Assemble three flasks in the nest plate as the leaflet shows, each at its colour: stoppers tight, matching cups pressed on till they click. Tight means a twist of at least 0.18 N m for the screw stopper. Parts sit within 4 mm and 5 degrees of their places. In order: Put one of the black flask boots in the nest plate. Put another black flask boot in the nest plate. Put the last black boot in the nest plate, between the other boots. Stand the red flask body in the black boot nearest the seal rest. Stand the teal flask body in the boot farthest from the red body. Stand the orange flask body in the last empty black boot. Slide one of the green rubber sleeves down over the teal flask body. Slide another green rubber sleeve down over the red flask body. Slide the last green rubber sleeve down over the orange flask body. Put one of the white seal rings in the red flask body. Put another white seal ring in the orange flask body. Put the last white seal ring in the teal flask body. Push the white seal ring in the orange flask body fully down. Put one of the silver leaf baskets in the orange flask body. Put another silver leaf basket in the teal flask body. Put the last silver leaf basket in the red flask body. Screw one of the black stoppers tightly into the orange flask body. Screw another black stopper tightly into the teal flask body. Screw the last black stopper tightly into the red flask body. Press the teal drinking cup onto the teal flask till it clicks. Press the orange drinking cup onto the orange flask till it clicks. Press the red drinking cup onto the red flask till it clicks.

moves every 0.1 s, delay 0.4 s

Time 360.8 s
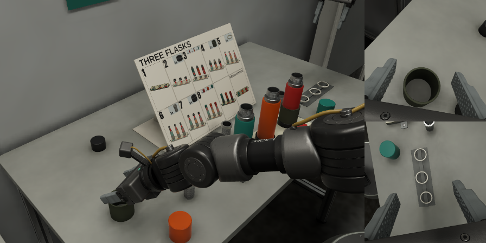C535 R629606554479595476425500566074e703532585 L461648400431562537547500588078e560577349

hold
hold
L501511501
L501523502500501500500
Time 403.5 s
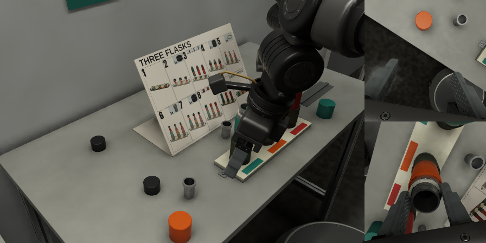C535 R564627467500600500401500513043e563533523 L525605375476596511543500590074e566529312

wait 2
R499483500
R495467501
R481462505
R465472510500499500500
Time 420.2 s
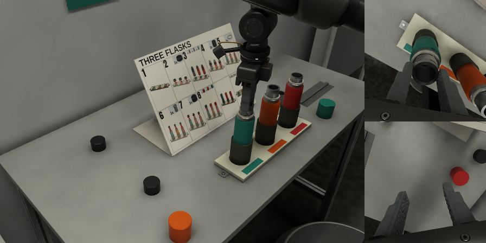C535 R570606559500600500400500509048e621523590 L543621445500600500543500590034e534529390

L500500500
hold
hold
hold
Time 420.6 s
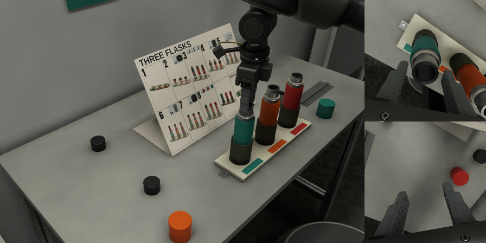C535 R570606559500600500400500509048e621523590 L543622445500600500543500590048e534529390

L503486504501504499505
L507474511503509497500
L517474527506521493500e506485506
L526486541509532490500
L531497550513540489500
L532504553515541489500
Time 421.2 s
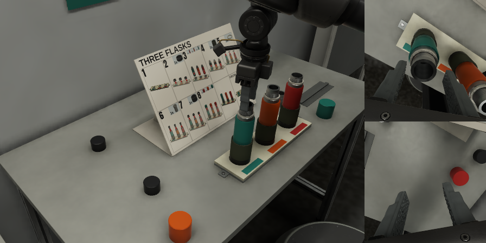C535 R570606559500600500400500509048e621523590 L544617447501600501548498588053e535526389

L532507552518541490500
L533507552520540491500
L533507551522538493500e500522526
L533508552524538494500e501522527
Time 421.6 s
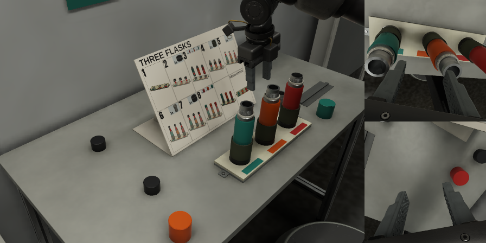C535 R570606559500600500400500509048e621523590 L555614465519598512582478553053e535528397

L532508552526537495500
L531509551528535496500
L529517548528531497500
L527525543527528498500
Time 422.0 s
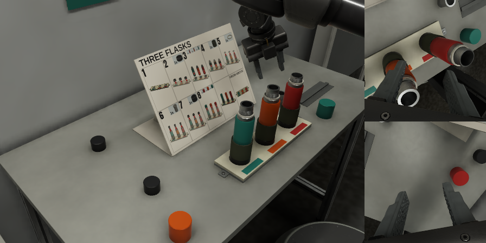C535 R570605559500600500400500509048e621523590 L570617488541588524591461487053e535536409

L525534539525524499500
L521540535523520500500
L519545531522517500500
L516546527520514501500
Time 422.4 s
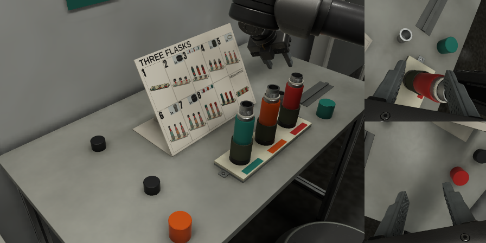C535 R570606559500600500400500509048e621523590 L580623505555577532576470442053e537549420

L513542520516511501500
L510535514511507501500
L505521508506503501500
hold
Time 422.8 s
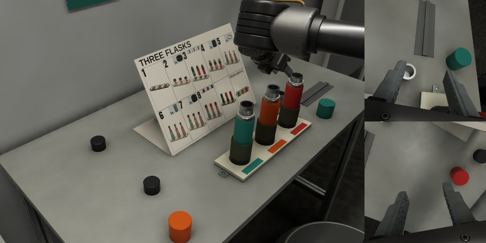C535 R570606559500600500400500509048e621523590 L588640518565566538557491419053e542566431

L499501500500500500500
hold
L500500499500500500500
L500505500
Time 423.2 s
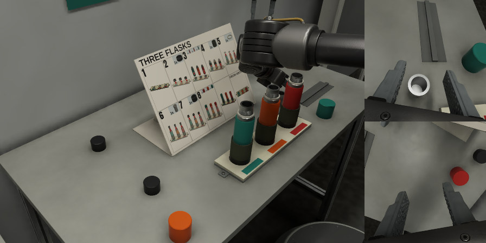C535 R570606559500600500400500509048e621523590 L591649522567562540552500414053e546575435

L499514501
L499520501
L500520500
L500514500
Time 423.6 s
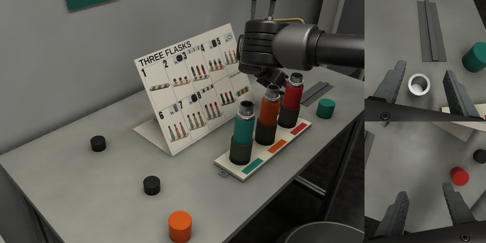C535 R570606559500600500400500509048e621523590 L590649522567562540551500414053e546575435

hold
hold
L500500499
L500500499500499500477
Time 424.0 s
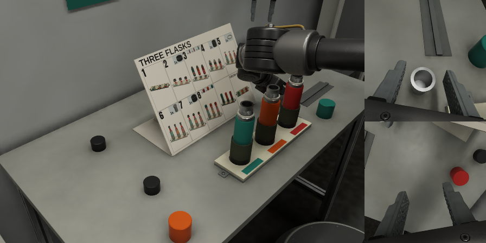C535 R570606559500600500400500509048e621523590 L590657522567562540551500414053e548580436

hold
L500500500500500500500
hold
hold
hold
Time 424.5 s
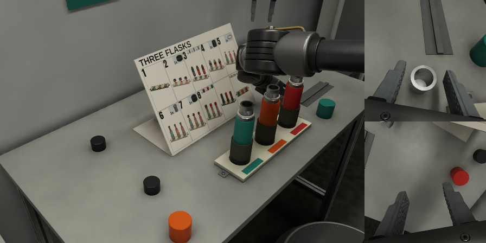C535 R570606559500600500400500509048e621523590 L590657522567562541552500415053e548580436

hold
L500500500500500500495
hold
hold
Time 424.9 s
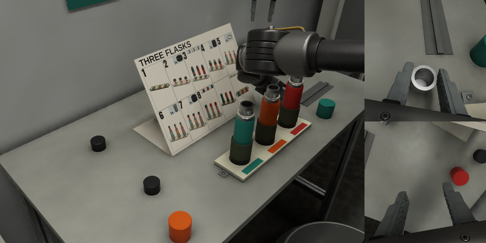C535 R570606559500600500400500509048e621523590 L590657522567562540552500414033e548580436

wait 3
L500484498
L500466497
L499450494
L500445490
L500442485
L500444480
L499446475
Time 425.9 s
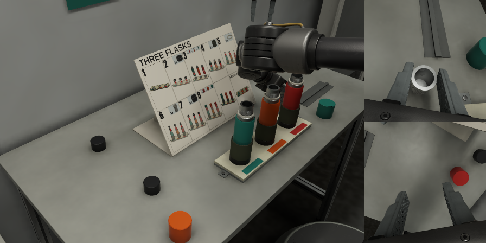C535 R570606559500600500400500509048e621523590 L590646521567562541552500415033e544573433

L498447471
L499449467
L499454464
L499466463
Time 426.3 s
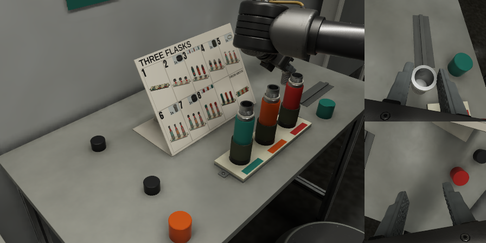C535 R570606559500600500400500509048e621523590 L590626515566563541552500415033e538557423

L499478467
L499489479
L499496491
hold
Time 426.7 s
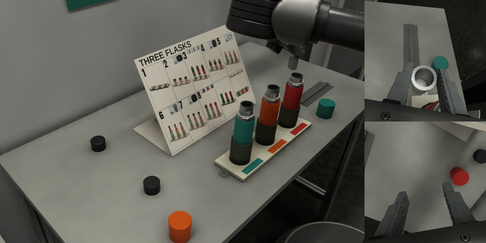C535 R570606559500600500400500509048e621523590 L589607502566563541552501415033e533545409

hold
hold
L500502494
L500503488
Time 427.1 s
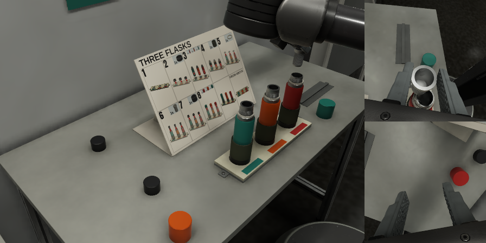C535 R570605559500600500400500509048e621523590 L589603494567562541552500414033e532543403

L500505487
L500506490
L500508494e499501496
L499508497
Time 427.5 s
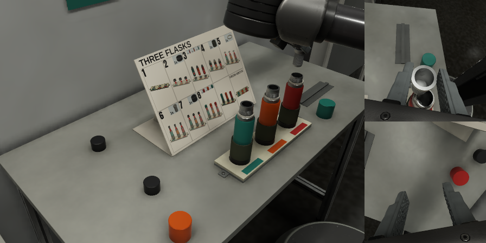C535 R570606559500600500400500509048e621523590 L589603493567562540552500414033e532544402

L500507499
L500507499
L500508499
L500508500
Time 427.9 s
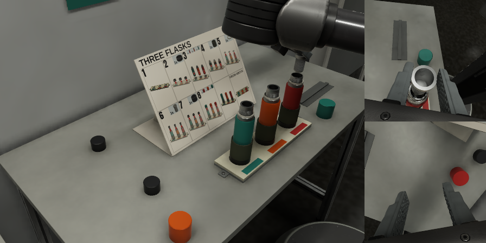C535 R570606559500600500400500509048e621523590 L589606490567562541552500414033e531545399

L500505500
L500502500
hold
hold
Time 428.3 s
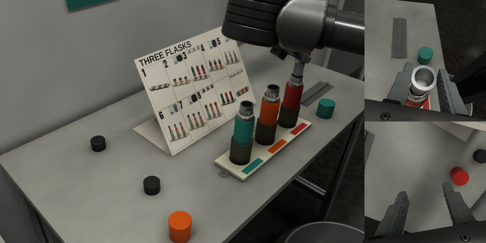C535 R570606559500600500400500509048e621523590 L589609490567562540552500414033e531547400

L500510500
L500521500
L500526500
L500522500
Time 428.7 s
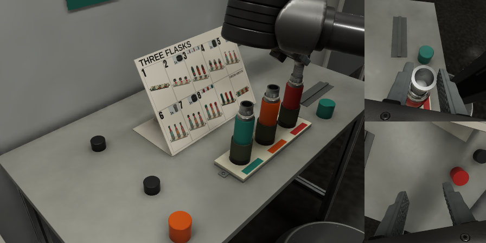C535 R570606559500600500400500509048e621523590 L589610490567562540552500414033e531547400

L500512500
hold
hold
L501500499500500500515
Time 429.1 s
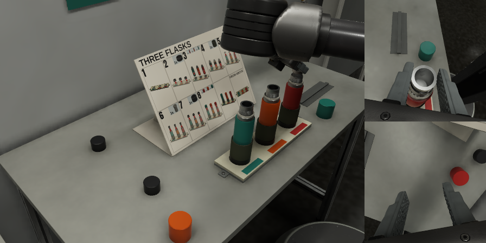C535 R570606559500600500400500509048e621523590 L589619490567562540552500414033e531553401

hold
L500500500
hold
hold
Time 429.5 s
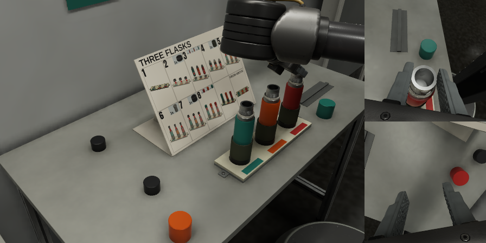C535 R570606559500600500400500509048e621523590 L589620490567562540552500414033e530554401

hold
R488508503500503500514 L497486494
R475517507500506500500 L493474487498499501500
R463526511500508500500e470510491 L484474472496498503500
R458530513500509500500e466511488 L478483458494498504500
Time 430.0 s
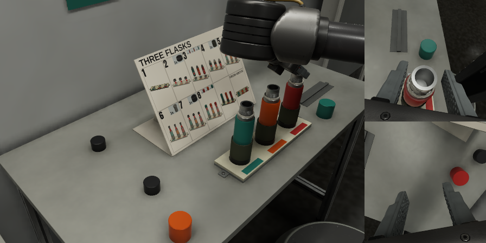C535 R570606559500600500400500509048e621523590 L589620490567562540552500414048e530554401

R455531513501510500500 L474491449494498505500
R455531513501511500500 L473495447493498505500
R456534513501510501500 L472497446493497506500e506475454
R459538513501509501500 L472498446493497506500e509475456
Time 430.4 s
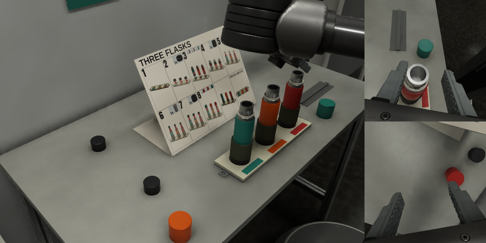C535 R558615563500600499402500519062e611527587 L583611480564566539554498416048e530544391

R464543512501508501500e470536487 L473498447493498506500
R469547510500507501500 L473498447493498506500
R474550508500506501500 L472498447493497506500
R476550507501505501500 L472498446493497506500
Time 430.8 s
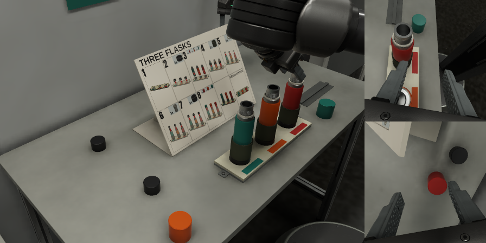C535 R541628568501600500405501532062e596535580 L572609459557574535557495418048e532535373

R480544506501505501500 L472498445493497506500
R485534505 L472498446493497506500e519483467
R491520503500502501500 L472497446493497506500e520483469
L472497447493497506500e519486472
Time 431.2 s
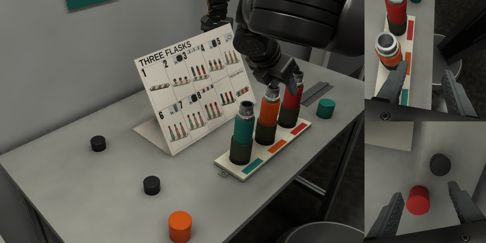C535 R530647572501600500408501540062e585551574 L561608438549582531561493421048e538528356

L472497446493497506500e517495471
L472498446493496506500e516501472
L472498445493496506500e516502473
L471498446493497507500e514504475
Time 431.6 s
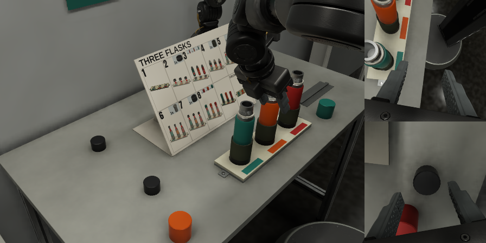C535 R525657573500600500410500543062e580558569 L550607417541588526566491425048e545522342

L471497447493497507500
L472498448494497507500
L476498454494497506500
L481499463495497505500e510495492
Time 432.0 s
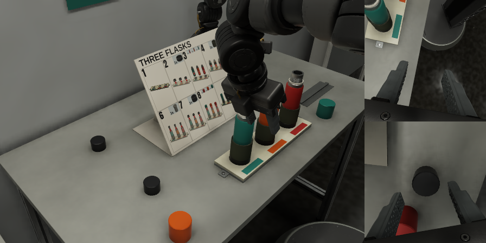C535 R525656573500600500410500543062e581558570 L539606395532593520570491429048e552523331

L489499478e506493498
L495499491
hold
hold
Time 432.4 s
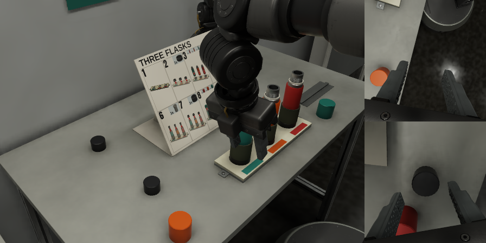C535 R525656573500600500410500543062e581558570 L530605377524596515574492433048e557523324

hold
R500514500
R500527500
R500532500
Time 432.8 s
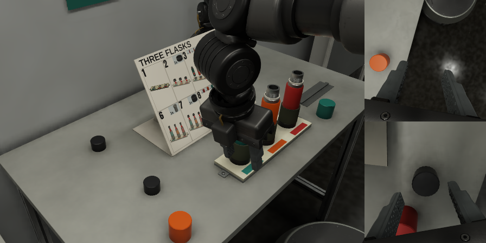C535 R525657573500600500410500543062e581558570 L528605375523596514574492434048e558522324

R499525501
R500515501
hold
hold
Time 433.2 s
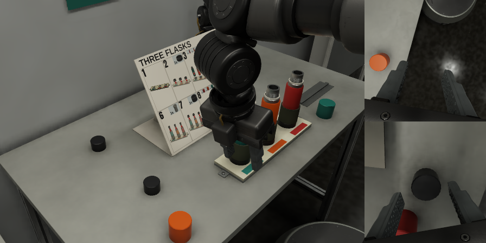C535 R525665573500600500410500543062e579564568 L528605375523596514574492434048e558522324

R500499500500500500470
hold
hold
hold
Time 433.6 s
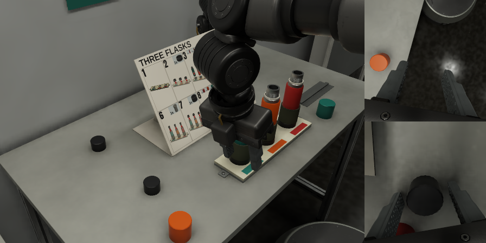C535 R525669573500600500410500543062e579567567 L528605375523596514574492434048e557522324

hold
hold
hold
hold
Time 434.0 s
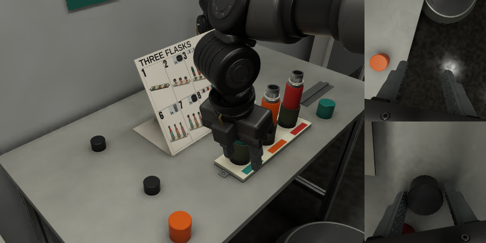C535 R525668573500600500410500543043e579567567 L528605375523596514574492434048e557522324

R501483498
R502465496500498500500
R502448493500496500500
R504442490499495500500
R504438488499494500500
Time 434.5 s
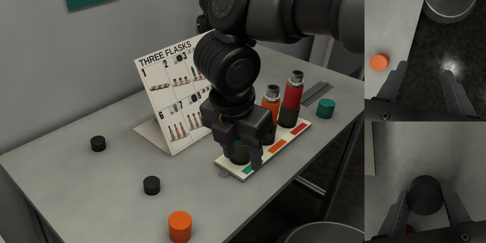C535 R525665573500600501410500543043e579565567 L528605375523596514574492434048e557522324

R505438488500494499500
R505440487500493499500
R505439486500493499500
R506439485500492499500
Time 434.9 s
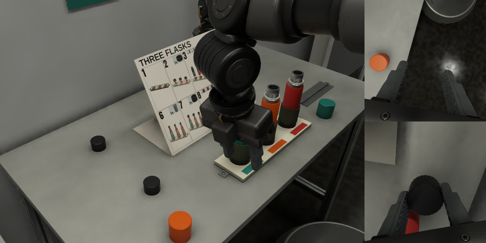C535 R527642569499600500407499536043e583549572 L528605375523596514574492434048e557522324

R506439484500491499500
R507441483500490500500e510458489
R508443479500489500500e511455485
R512454468500483499500e510462486
